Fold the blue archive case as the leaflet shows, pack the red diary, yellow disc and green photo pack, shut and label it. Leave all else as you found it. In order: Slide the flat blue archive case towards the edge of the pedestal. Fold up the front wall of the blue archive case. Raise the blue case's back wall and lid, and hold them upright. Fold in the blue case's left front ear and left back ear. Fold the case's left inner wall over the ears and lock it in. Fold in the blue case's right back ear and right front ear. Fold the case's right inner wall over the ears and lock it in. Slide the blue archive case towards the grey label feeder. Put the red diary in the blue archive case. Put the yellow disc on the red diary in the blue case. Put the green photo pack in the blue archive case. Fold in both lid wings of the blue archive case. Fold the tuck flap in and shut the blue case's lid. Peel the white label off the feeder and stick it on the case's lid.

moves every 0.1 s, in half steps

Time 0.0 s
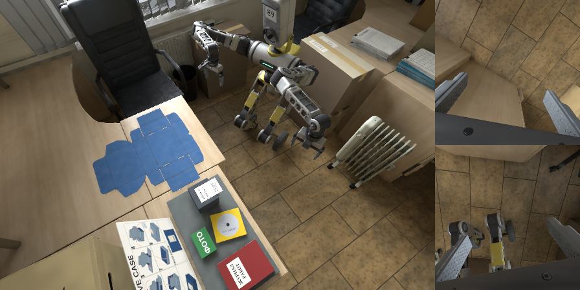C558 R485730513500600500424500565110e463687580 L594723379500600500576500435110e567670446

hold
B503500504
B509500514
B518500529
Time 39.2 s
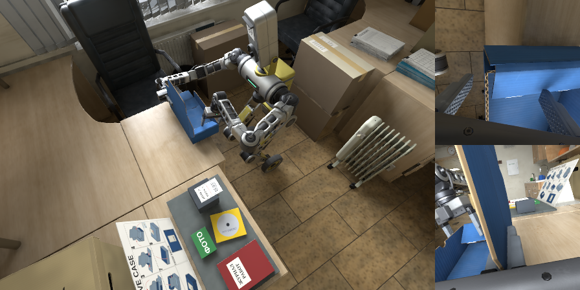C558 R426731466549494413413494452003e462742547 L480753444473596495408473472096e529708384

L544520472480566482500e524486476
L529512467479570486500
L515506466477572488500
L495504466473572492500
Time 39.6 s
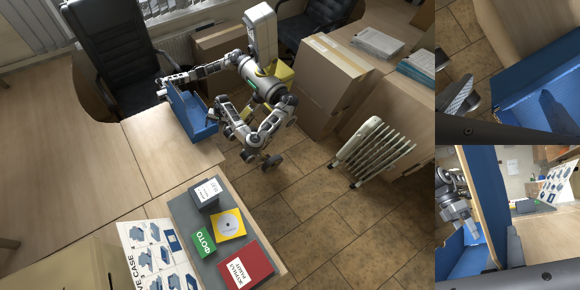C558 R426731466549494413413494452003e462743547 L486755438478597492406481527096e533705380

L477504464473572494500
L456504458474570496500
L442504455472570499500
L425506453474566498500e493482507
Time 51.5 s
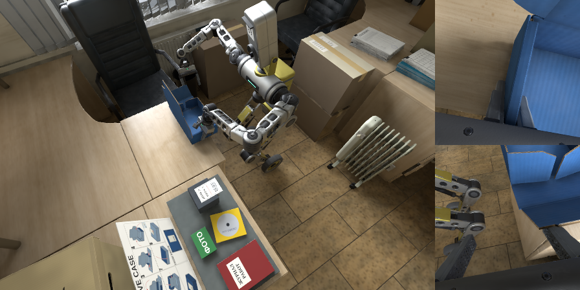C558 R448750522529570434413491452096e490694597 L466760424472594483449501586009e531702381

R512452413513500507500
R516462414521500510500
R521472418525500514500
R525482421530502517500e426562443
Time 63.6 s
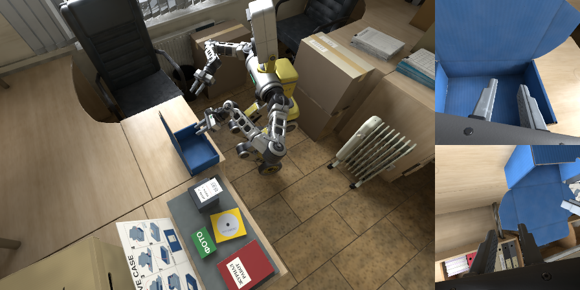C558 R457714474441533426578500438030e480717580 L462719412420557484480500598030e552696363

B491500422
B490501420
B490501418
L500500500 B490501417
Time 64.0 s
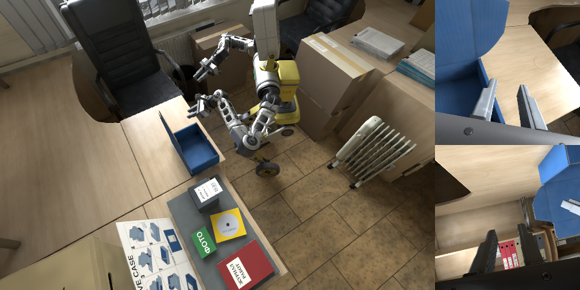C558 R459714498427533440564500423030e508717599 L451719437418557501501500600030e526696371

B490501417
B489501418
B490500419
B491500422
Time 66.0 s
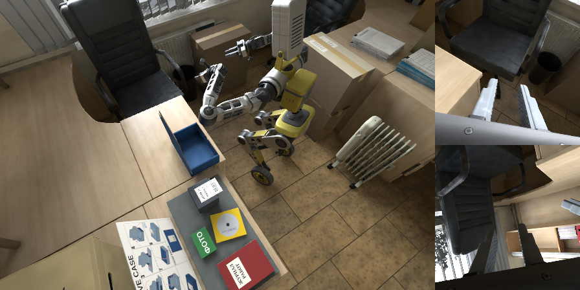C558 R505714556406533497503500400030e605717606 L461720512436557551562500578030e481696414

B444500500
B438500500
B435500500
B435500500
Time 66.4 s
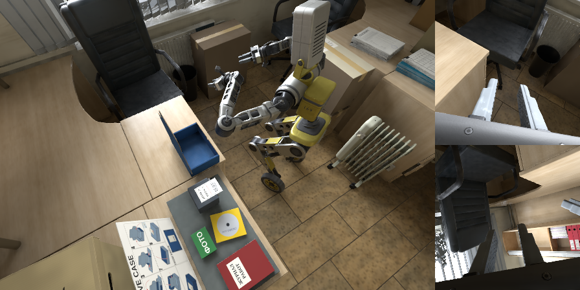C558 R525714540405533497503500400030e625717590 L482719496436557551562500578030e501696398

B436500500
B439500500
B444500500
B451500500
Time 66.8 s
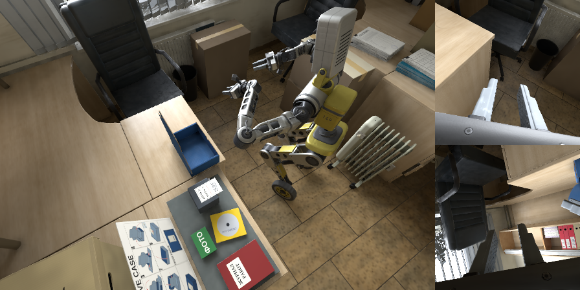C558 R548713521405532497503500400030e646717574 L505719478436557551562500578030e522696382

B460500500
B471500500
B482500500
B493500501
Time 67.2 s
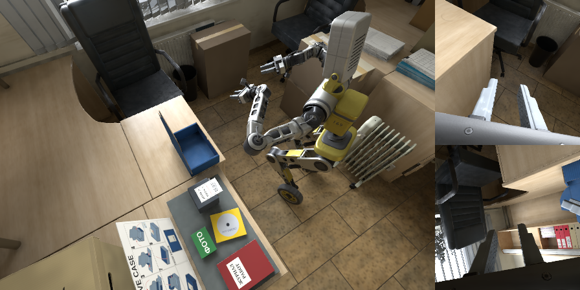C558 R557713514405532497503500400030e657717565 L514719471436557551562500578030e532696373

B501500505
B505500513
B507500522
L500500498 B508501530
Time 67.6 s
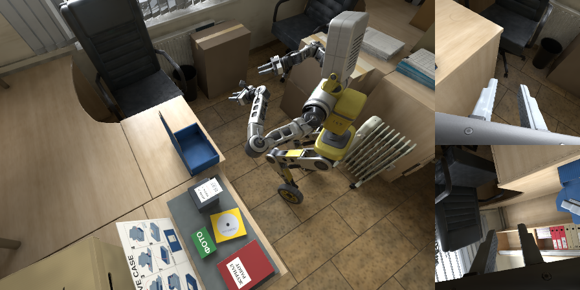C558 R552714511406533493508500400030e651717567 L510719466433557548558500581030e534696370

B511501538
R498500498 B513501546
B515500554
L500500498 B517501560
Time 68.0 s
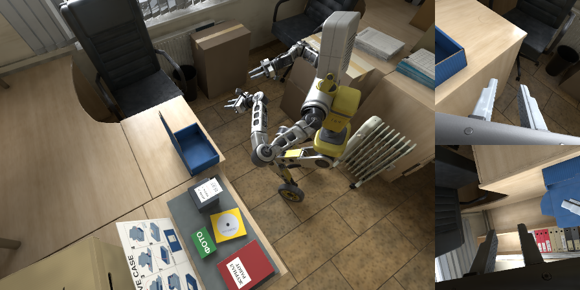C558 R537714501408533479522500402030e629717569 L503719449427557538546500589030e540696359

B518501565
B520501570
B521501575
B523502578
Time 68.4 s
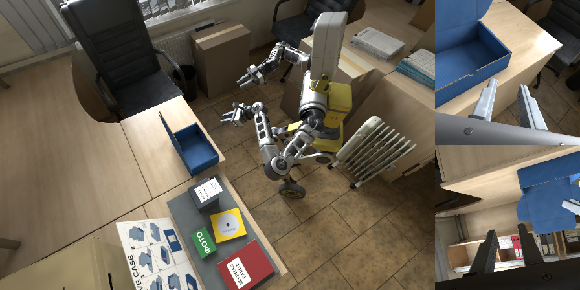C558 R522714484413533462540500408030e596717568 L498719427422557524529500596030e552696344

R500500498 B523502581
L500500498 B524502583
B524502583
B524502582
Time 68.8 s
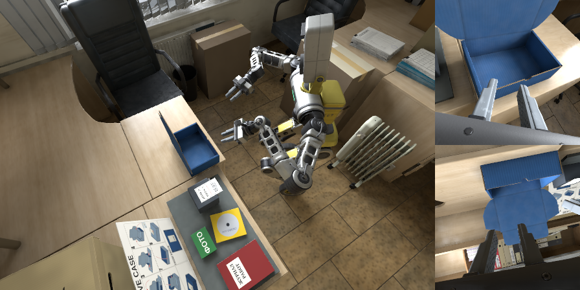C558 R505714455427533440564500423030e557717558 L497719393418557501501500600030e571696329

B523502581
B522502580
B521501577
B521501572
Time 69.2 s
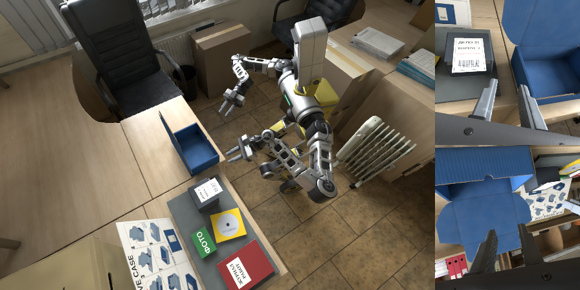C558 R498714427443533424580500440030e524717539 L505719366420557482478500597030e591696320

B520501567
L498500500 B518501562
B516501556
B514501549
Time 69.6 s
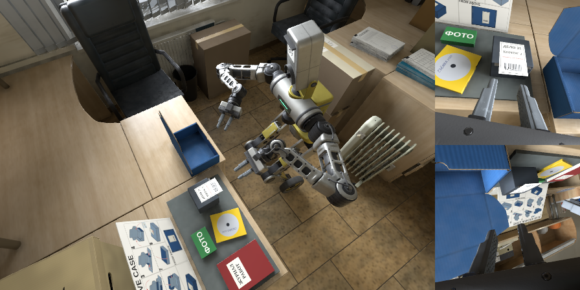C558 R496714407456533416589500454030e501717519 L513719348424557469462500593030e608696317

R500500502 B512501541
R500500502 L500500502 B509500534
B507500526
L498500502 B505500517
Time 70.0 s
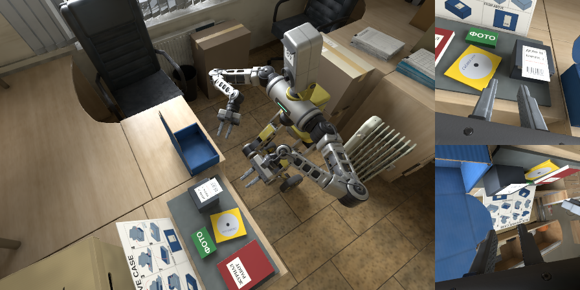C558 R497714393466533412593500464030e490717506 L521719337428557461452500588030e618696317

R498500502 B502500508
hold
hold
hold
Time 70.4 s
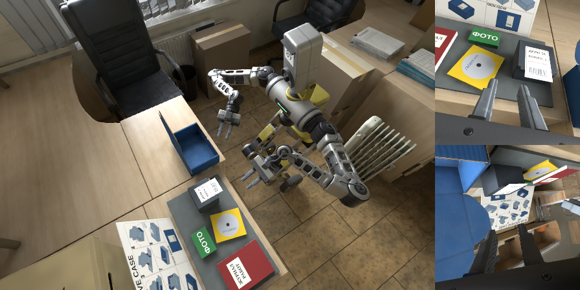C558 R497714393467533412594500465030e489717505 L521719336428557460451500587030e619696317

L493510463502498498540
L485520425506498495540
L481526403509496491540
L480526397511492487514
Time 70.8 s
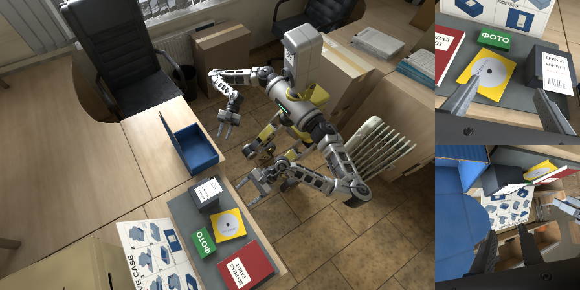C558 R497714393467533412594500465030e489717505 L518724320432563461449498586082e622698317

L480528391513490485500
L481530385515490485500
L489532379515488485500
L495532376513488485500
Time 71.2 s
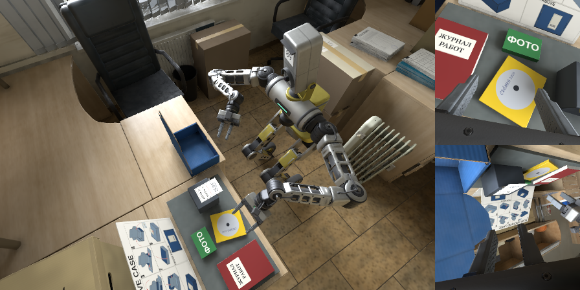C558 R497714393466533412594500465030e489717505 L514730295444574464442496581082e618698316

L501532377509488485500e462496500
L505532381505488487500e458496500
L510532387503488490500
L514536394501490490500
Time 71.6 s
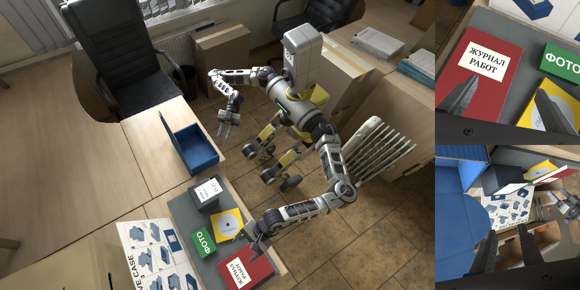C558 R497714393466533412594500465030e489717505 L515736272453580463436497576082e609699316

L513536404499494492500
L513534420500496496500
L508522453500496498500
L503508484
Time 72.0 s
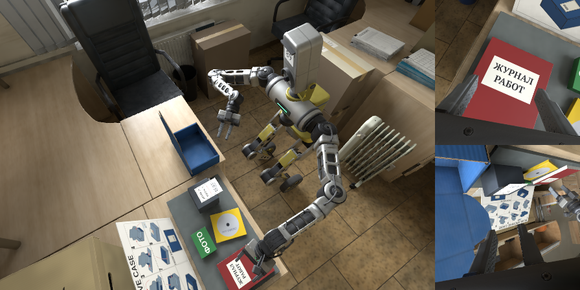C558 R497714393467533412594500465030e489717505 L518743256457582462433499574082e601701317

hold
hold
L500536502
L500568504
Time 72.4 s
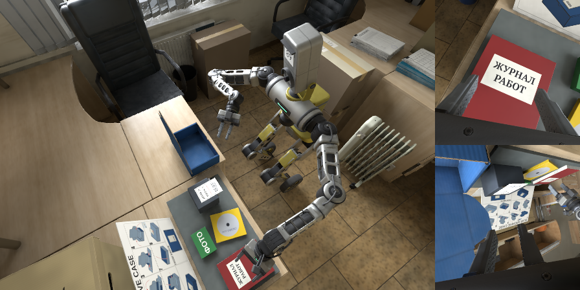C558 R497714393467532412594500465030e489717505 L518746256458582461432500574082e601702317

L500566504
L503540506
L522518522e538498495
L546516542e572492493
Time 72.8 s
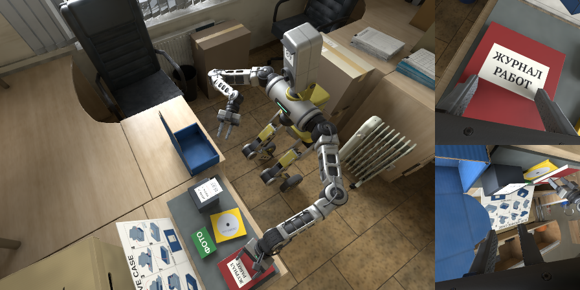C558 R497713393467532412594500465030e489717505 L520754259456581460433500574082e605705317

L561516555
L563516554
L563516554504502496500
L559516551
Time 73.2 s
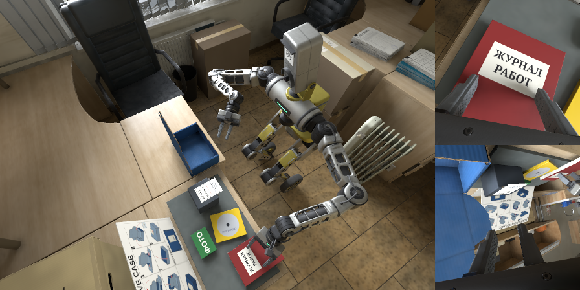C558 R497714393467532412594500465030e489717505 L533754270456580460433500574082e622704317

L539516535504500496500
hold
L509516505
hold
L506512503504500496474
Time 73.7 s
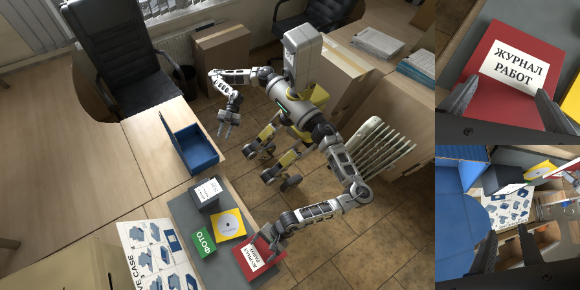C558 R497714393466532412594500465030e489717505 L535754273456580460433500574082e628704317

L506494503504498498500
L508474503507492505500
L511466509513476529500
L518474518519460549500
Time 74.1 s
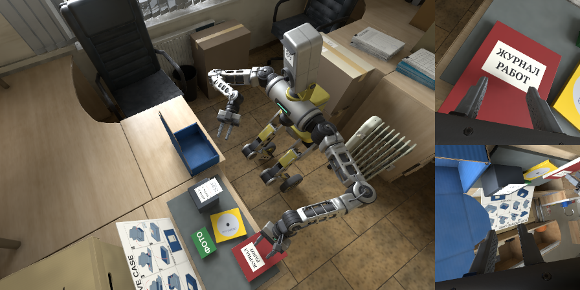C558 R497714393467533412594500465030e489717505 L537750274453579460427491568056e632704318

L524486520522452560500
L526486520522450562500
L526486518521452558500
L524488516519454556500
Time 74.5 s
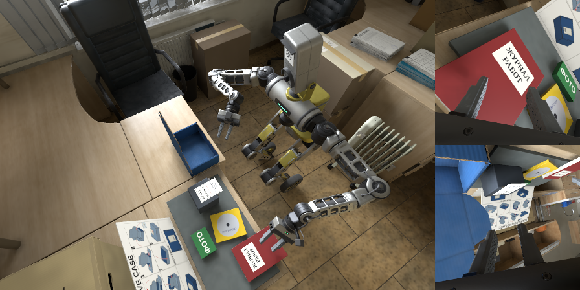C558 R497714393467533412594500465030e489717505 L543747278437561451422448536056e646704323

L524490516519456554500
L526490516519456552500
Re500498500 L528490516517456553500e526508516
L530492519513460555500
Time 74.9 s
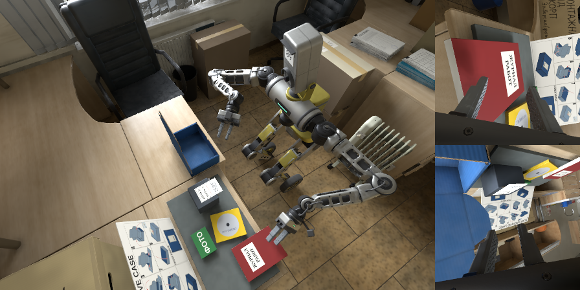C558 R497714393467533412594500465030e489717505 L548745282435543437442419504056e653704327

L530492525507464558500
L535496535501466558500
L536500541496470561500
L527518536491480551500
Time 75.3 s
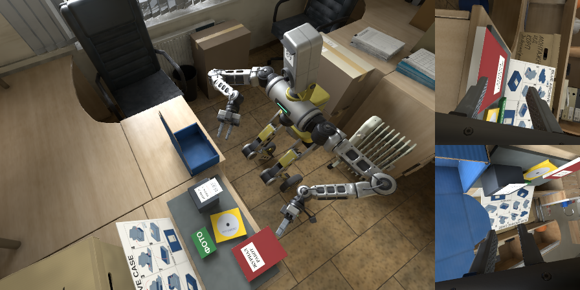C558 R497714393467533412594500465030e489717505 L556744289440517422482402493056e655705328

L516542521489488533500
L507554507492494519500
L498556498493500509500
L491542487494500505500
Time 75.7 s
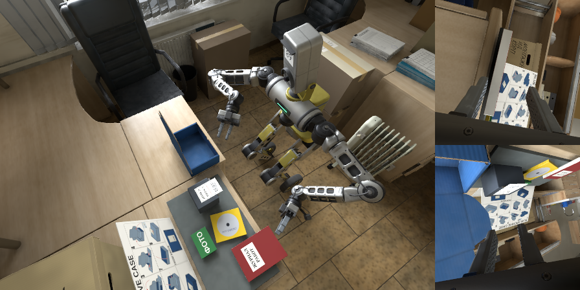C558 R497714393466533412594500465030e489717505 L558754292442501419499400499056e644708322

L481524474
L472508460
L465502451e479506494
L475502464e488508497
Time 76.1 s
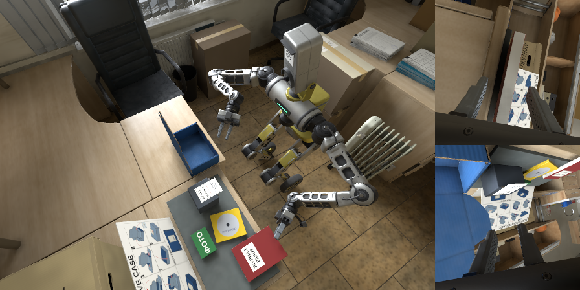C558 R497714393466533412594500465030e489717505 L553758285442499418501400500056e637710320

L491502485
hold
hold
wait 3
L500500502
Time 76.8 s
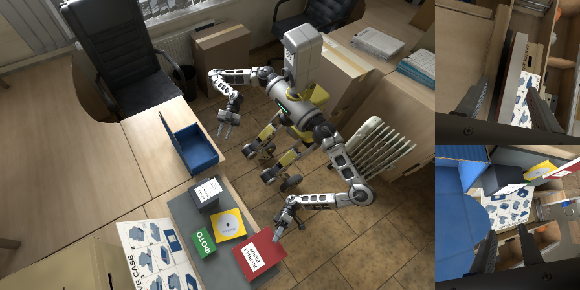C558 R497714393467533412594500465030e489717505 L551758282442500418500400500056e637710320

hold
hold
R462504524507508487496 L502500500500500500460
R424508547516518472500 L502500500500500500460
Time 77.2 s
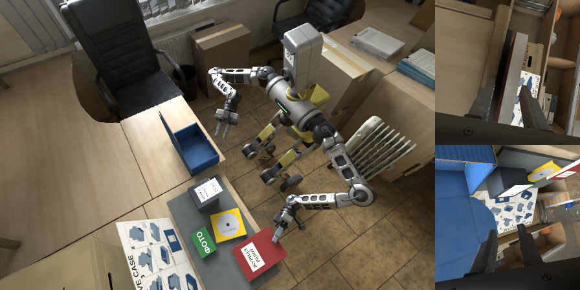C558 R492714396465538414592496461026e489716507 L551758282442500418500400500021e637710320

R404510571523526464500 L500500500500500500464
R399514584528532459500 L498502500
R397526598536538458500
R397540604544540458500 L498498500502500496500
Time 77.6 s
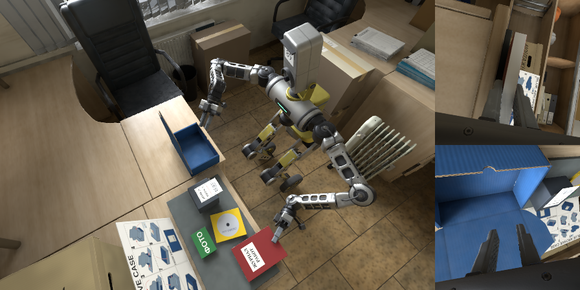C558 R470719415462566436575482437026e492708517 L551757282442500418500400500016e637710320

R407554601551540461500 L496478496509500485500
R420564592555536467500 L491452493515500470500
R439568574554528471500 L489434493521500464500
R453570553548522475500 L487428493523500464500
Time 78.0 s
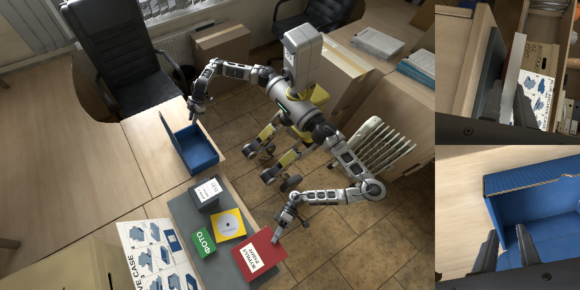C558 R454732433471592475554494416026e490705514 L549747281445523420479403487016e645706323

R464576521532512481500 L486418495521504464500
R472576497517504486500 L482410504517510466500
R477570488509500489500 L472402521508522477500
R481562488507500491500 L463402538503536486500
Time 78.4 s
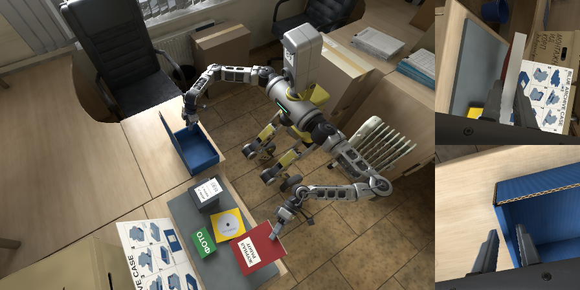C558 R449746434480597488551500414026e488708505 L545730282446543428457412479016e647703324

R483554488505500491500 L458408550501544492500
R483550488505500491500 L457420560500548496500
R483552490505500491500 L453446575498552498500
R485548491503500494500 L452468589498554498500
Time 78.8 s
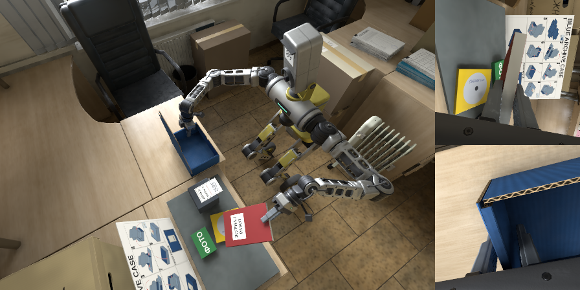C558 R445757431487599492551500414026e487712499 L536714296426548452447415496016e647702324

R489528495502500498500 L451484599498554500500
L451490601498556502500
R500500500500500500500 L451492603500556502500
L451492603500554500500
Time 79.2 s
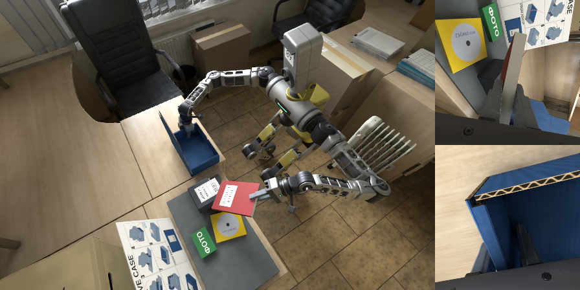C558 R444761431488599493551500414026e487713497 L526711317414548486450416518016e643701322

Re500500502 L447494603498550500500e450486482
L443496600498544502500e438482482
L436494592500534502500e428478483
L432500587502526502500e418484483
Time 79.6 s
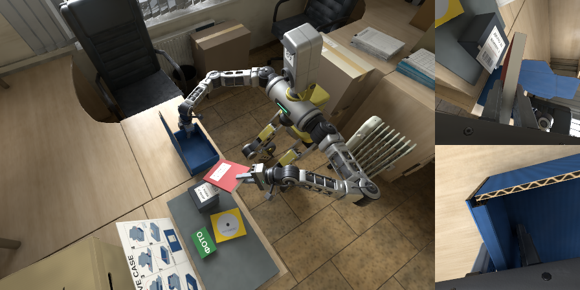C558 R444761431488599493551500414026e487714497 L511711341415549516459416535016e630698318

L427498581500522502500e411486488
L427500579500518502500e409484494
L427500577500516500500
L427498577500518502500
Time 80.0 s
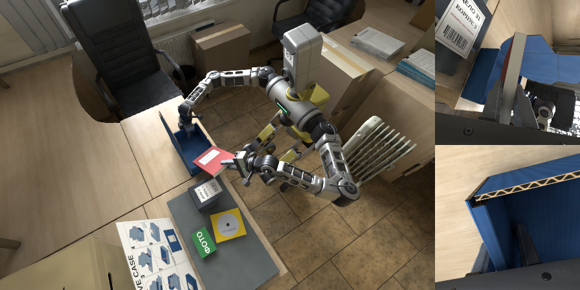C558 R444761431488599493551500414026e487714497 L495711358418550528464417541016e610694317

L427498577502518502500
L427498577502516502500
L427498577500516500500e406490529
L432500573500516502500e417492532
